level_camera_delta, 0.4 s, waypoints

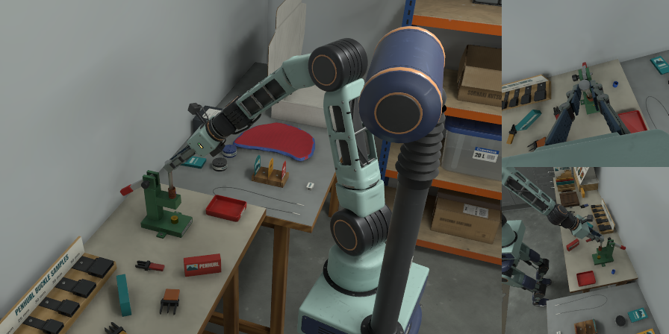R -209 882 1295, -66 71 24, 34 0 94, 24. Base. Camera 1121, 0 57 82, 100 -1 0

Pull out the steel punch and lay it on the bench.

R461448499530467488477 B500500500
